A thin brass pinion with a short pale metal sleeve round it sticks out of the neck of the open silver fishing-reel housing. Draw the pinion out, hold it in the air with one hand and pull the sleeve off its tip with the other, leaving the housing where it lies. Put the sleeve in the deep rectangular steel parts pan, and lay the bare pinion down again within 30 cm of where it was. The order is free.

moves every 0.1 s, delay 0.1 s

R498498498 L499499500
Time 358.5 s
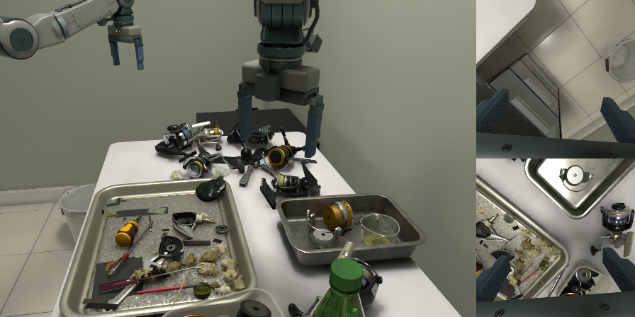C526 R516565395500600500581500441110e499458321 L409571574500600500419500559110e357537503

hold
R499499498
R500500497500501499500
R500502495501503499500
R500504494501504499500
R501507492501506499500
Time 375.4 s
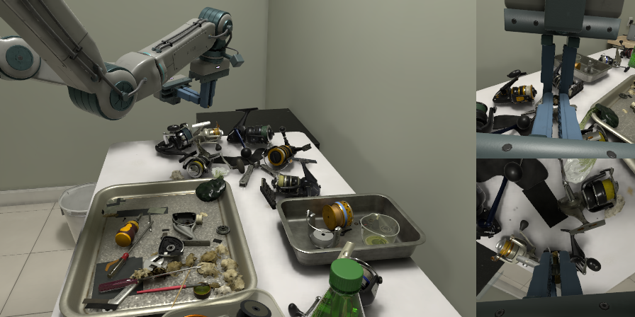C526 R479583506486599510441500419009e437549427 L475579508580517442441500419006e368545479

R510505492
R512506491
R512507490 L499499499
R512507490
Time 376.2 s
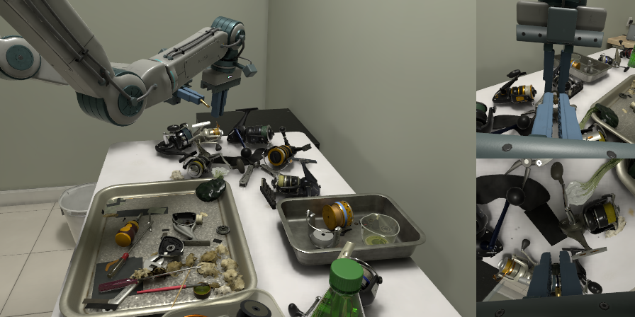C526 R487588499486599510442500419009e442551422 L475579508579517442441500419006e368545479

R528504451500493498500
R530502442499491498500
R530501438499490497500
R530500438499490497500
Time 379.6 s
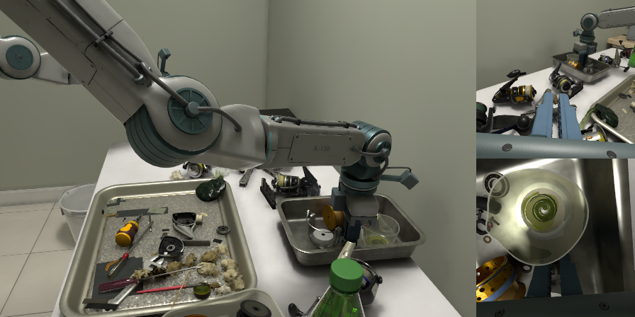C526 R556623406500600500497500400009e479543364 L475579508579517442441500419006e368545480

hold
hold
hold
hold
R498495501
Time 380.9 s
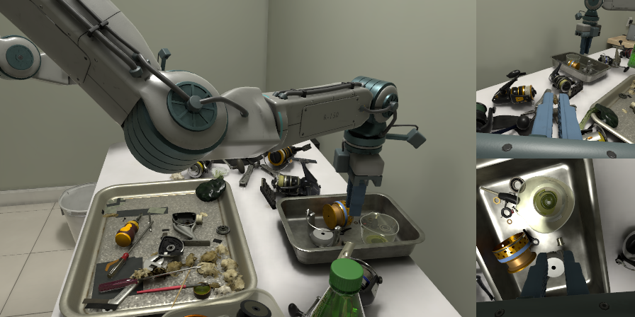C526 R555601407499600500496500400018e482539354 L475579508579517442441500420006e368545480

R463470548502509507500
R459480553503509508503
R457485555503510508500
R457486556503510508500
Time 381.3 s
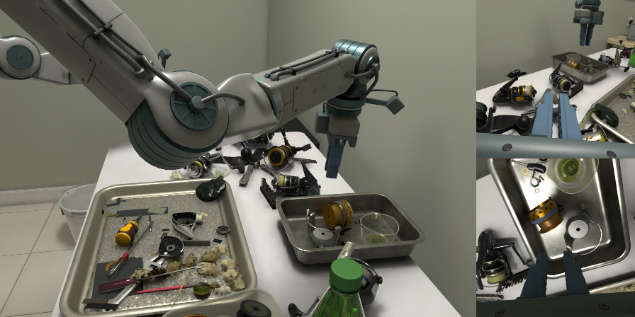C526 R544589422492600503487502401018e481541359 L475579508579517442441500419006e368545480

R457487555502510509500
R457486556503510509500
R456487556503510508500
R456487556503510508500
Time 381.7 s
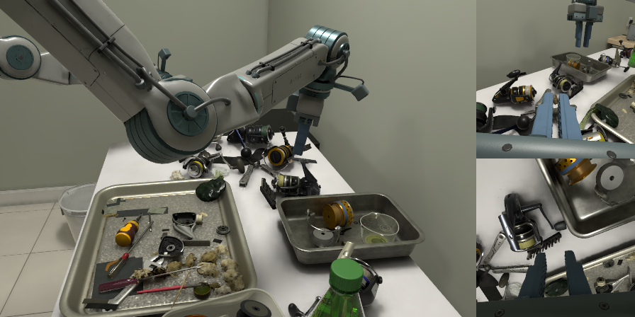C526 R530585440483598507475503403021e476545372 L475579508579517442441500419006e368545480

R456487556503510508500
R457486556503511508503
R457486556503511508500
R457486556503510508500
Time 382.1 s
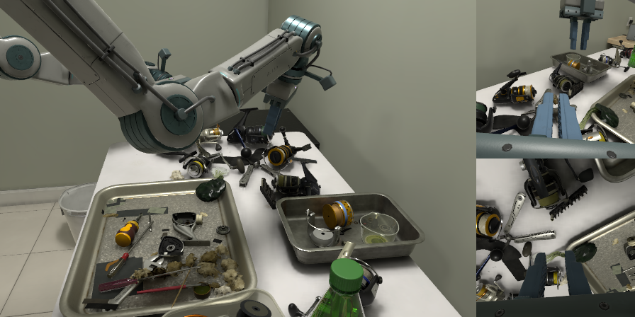C526 R516582459476596513463504407021e470549386 L475579508579517442441500419006e368545479

R457487556503510508500
R457487556503510508500
R457486556503510508500
R458487555503510508500
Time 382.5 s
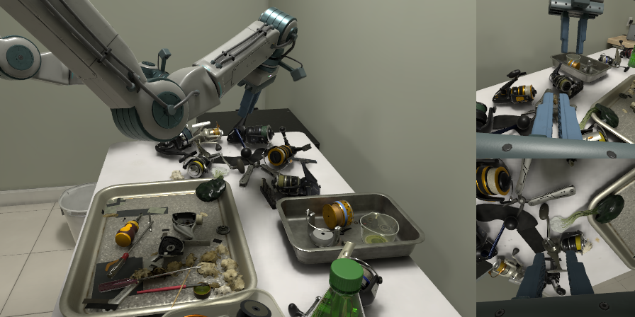C526 R503578478469593519452502412024e463550400 L475579508579517442441500419006e368545479

R459491551502509507500
R461498545502507505500
R462505537501504503500
R466510529501502502500
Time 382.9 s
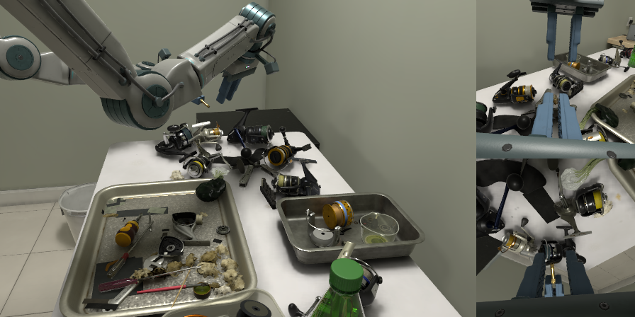C526 R489575496464590525443500418024e455549413 L475579508579517442441500419006e368545479

R471513521
R479514514
R486513509
R492509505
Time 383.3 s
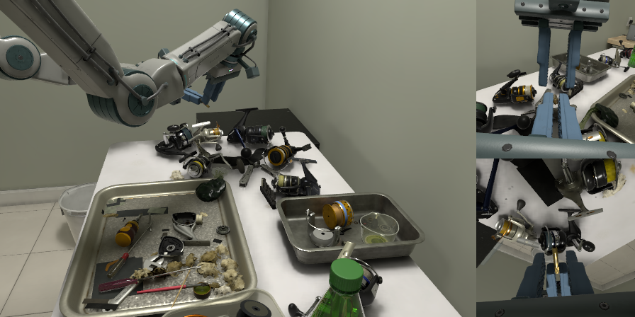C526 R480579505462589527442500419024e447550419 L475579508579517442441500419006e368545479

R496505501
hold
hold
R499498500500500500476
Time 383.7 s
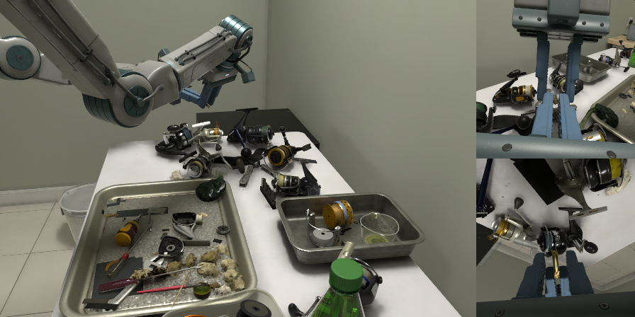C526 R478582506462589527442500419024e446551419 L475579508579517442441500419006e368545479

hold
hold
hold
R499499499
hold
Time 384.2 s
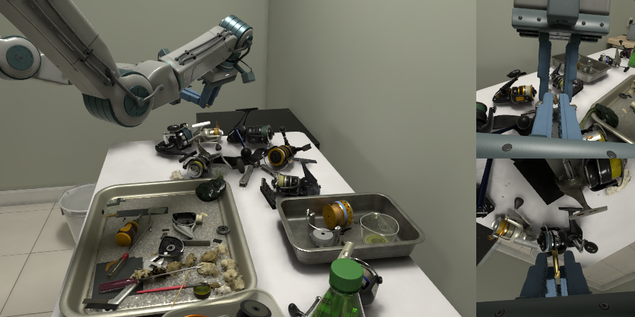C526 R478582506462589527442500419008e446550419 L475579508579517442441500419006e368545479

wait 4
L499498499500500500518
hold
hold
hold
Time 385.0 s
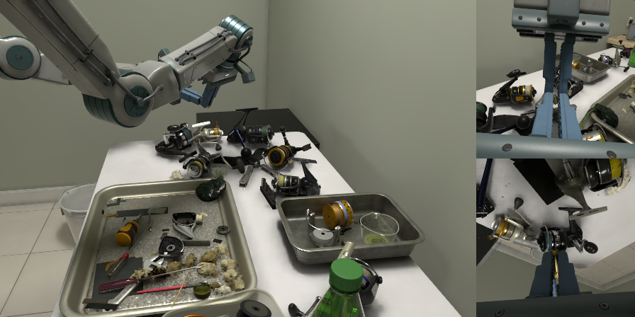C526 R478582506462589527442500419006e446550419 L475579508579517442441500420009e368545479

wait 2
R502497497
R509495493
R518496483500500499500 L496498501
R528498470499499497500 L491497505
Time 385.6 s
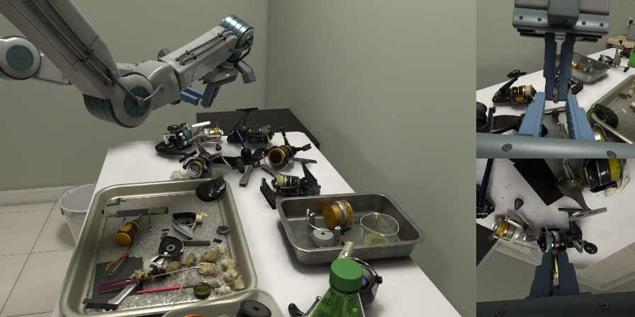C526 R479582505462589526442500419006e447550419 L475579508579517442441500420024e368545479

R534505458498498495500 L485495509
R536511450496497493500 L481494512
R531517444495497492500 L479493513
R521522440494496490500 L479494513
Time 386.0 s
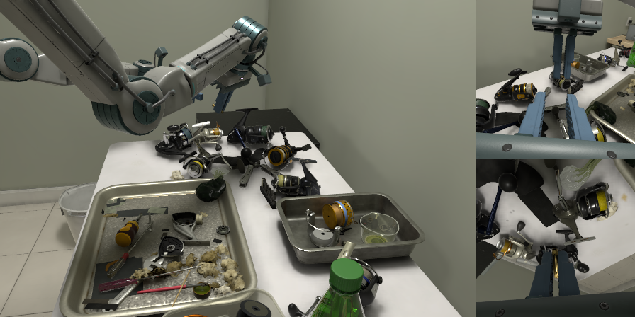C526 R489583494466591524443501418006e453552410 L472578510579517442441500419024e366546480

R508524439493496489500 L484495510
R494526439493495489500
R481526441493495488500 L495498502
R471526444493495489500
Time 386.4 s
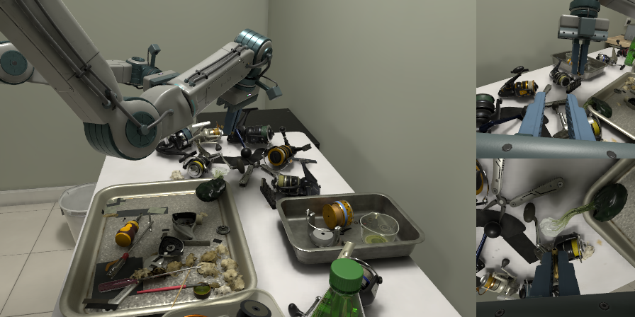C526 R494591474476596516447501415006e452558395 L467577514579517442441500419024e362548481

R465525447493495489500
R462524450493495489500
R461525453493495489500
R462526456494496490500
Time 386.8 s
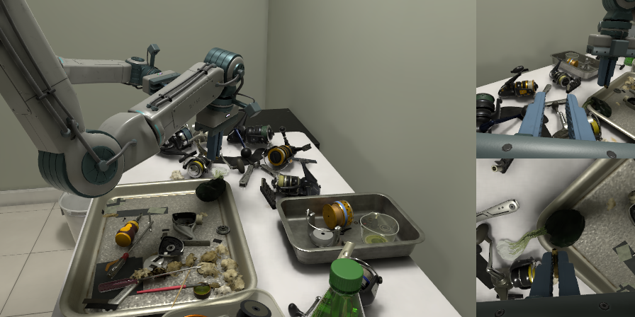C526 R484600456488599508452501412006e439565379 L466577514579517442441500420024e362548481

R468530463495497492500
R477534472496498494500
R486537483
R493536492498499498500
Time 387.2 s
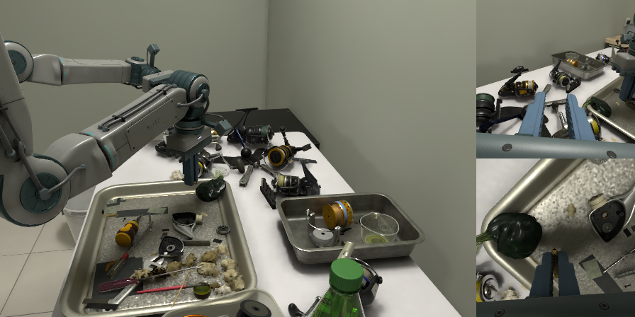C526 R473610443498600501456500410006e422569369 L466577514579517442441500420024e362548482

R497531497
R498523499
R499514499
R499506500
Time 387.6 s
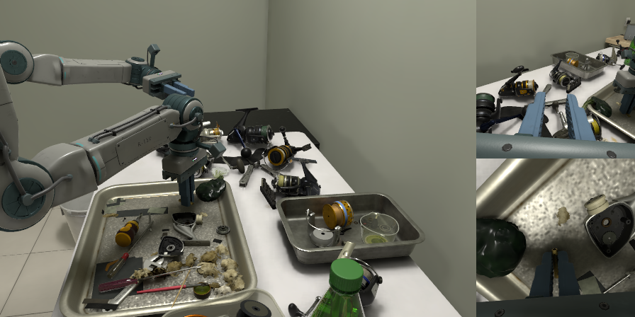C526 R471621441500600499457499410006e418569367 L466577514579517442441500420024e362548482

hold
hold
hold
hold
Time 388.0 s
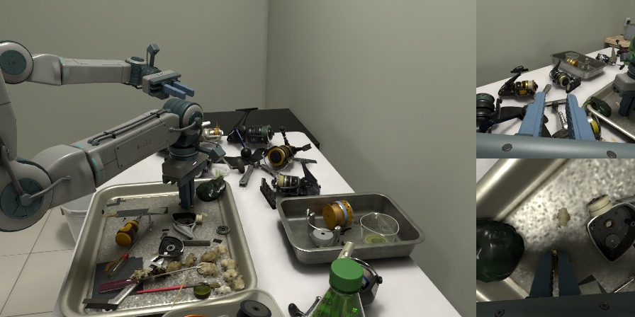C526 R471623441500600500457500410006e418569367 L466577514579517442441500420024e362548482

hold
hold
L499499500
hold
hold
hold
R499501500500500500514
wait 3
R500501500
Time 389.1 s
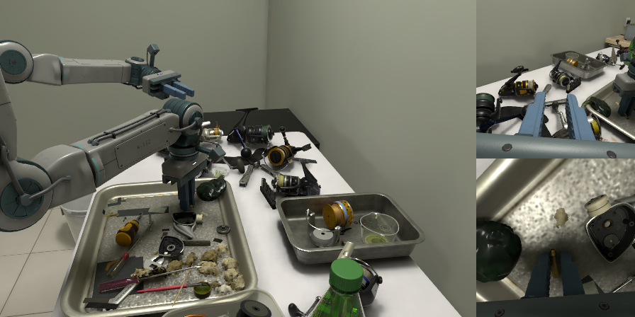C526 R471623441500600500457499410019e418569367 L466577514579517442441500420024e362548482

hold
R500496500
R500489500
R502476503
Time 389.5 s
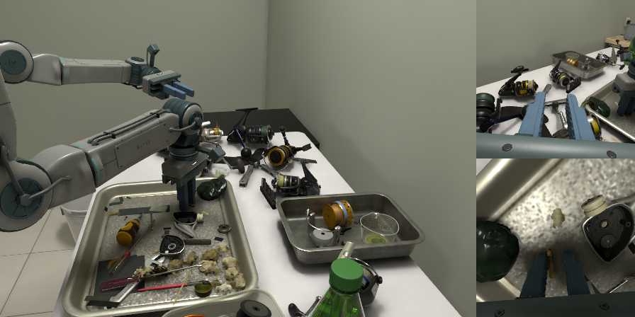C526 R471623441500600499457499410019e418569367 L466577514579517442441500420024e362548482

R505463508 L499498500
R510456516
R516456524
R519463527
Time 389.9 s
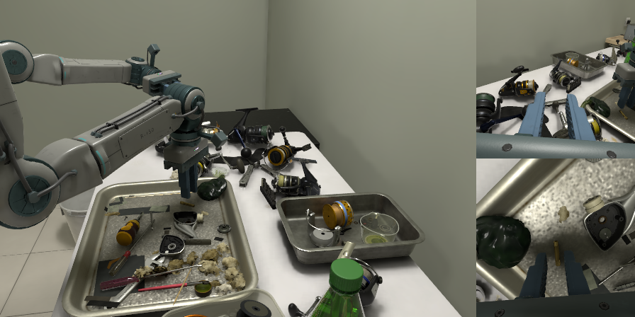C526 R473613443500600500457500410020e421569370 L466577515579517442441500420024e362548482

R517471524
R511481517
hold
R501495503
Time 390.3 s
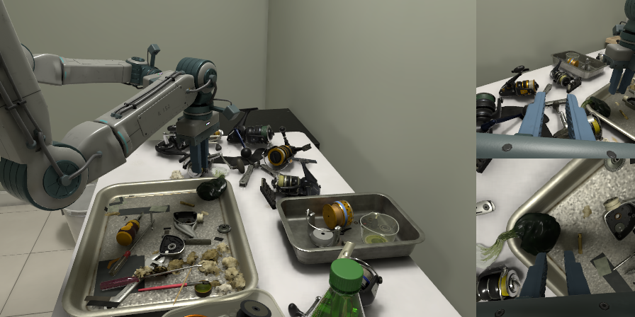C526 R479603451500600499457499410020e427568379 L467577515579517442441500420024e362548482

hold
hold
hold
hold
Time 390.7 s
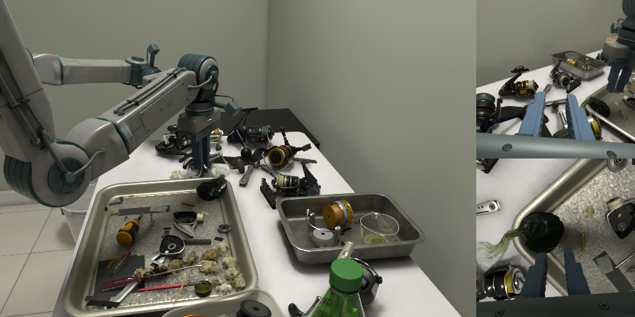C526 R479602452500600499457499410020e428568380 L466577515579517442441500420024e362548482

hold
hold
hold
hold
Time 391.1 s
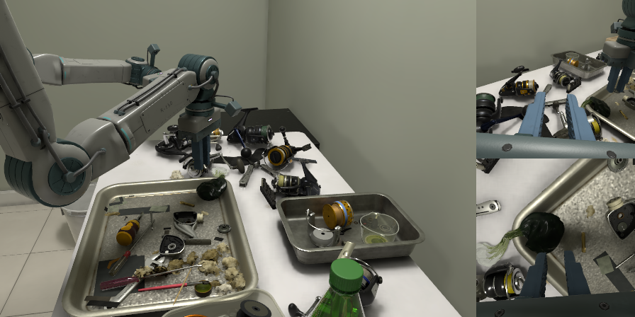C526 R479602452500600499457499410020e428568380 L466577515579517442441500420024e362548482

L499499499
hold
hold
hold
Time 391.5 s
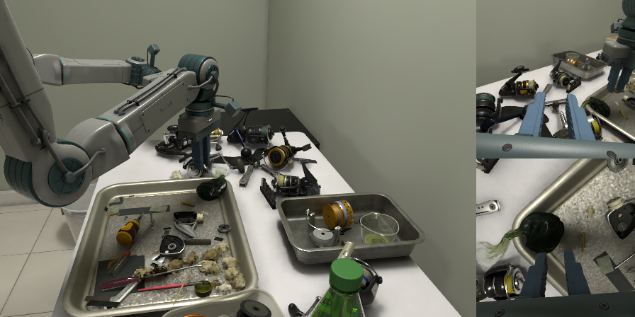C526 R479602452500600499457499410020e428568380 L466577515579517442441500420024e362548482

done
